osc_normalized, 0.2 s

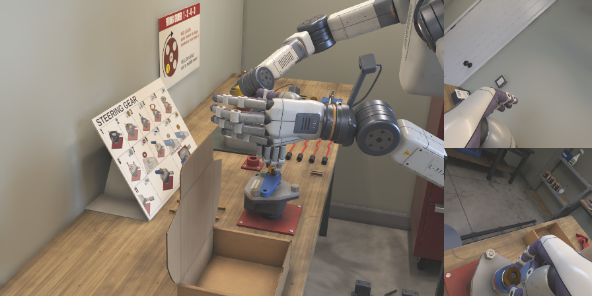R 410 65 150, 0 -1 -100, -56 83 -1, 11, tips 12 28 123, 16 65 125, 7 43 69, -10 40 61, -21 40 56. L 400 467 457, 91 -40 3, -40 -91 -9, 96, tips 15 12 123, 21 -106 124, 4 -106 125, -13 -107 122, -28 -104 102. Base. Camera 199 1282 725, 25 -88 -39, -96 -29 2

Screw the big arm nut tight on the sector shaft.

[-0.004, 0.000, -0.002, 0.002, -0.009, -0.535, 1.00, 0.006, 0.017, -0.012, 0.005, -0.023, -0.011, 0.000, 0.000, -0.016, 0.000, 0.000, -0.015, -0.002, -0.001, -0.010, 0.000, 0.000, 0.000, 0.000, 0.000, 0.000, -1.00, 0.000, 0.000, 0.000, 0.000, 0.000, 0.000, 0.000, 0.000, 0.000, 0.000, 0.000, 0.000, 0.000, 0.000, 0.000, 0.000, 0.000, 0.000]
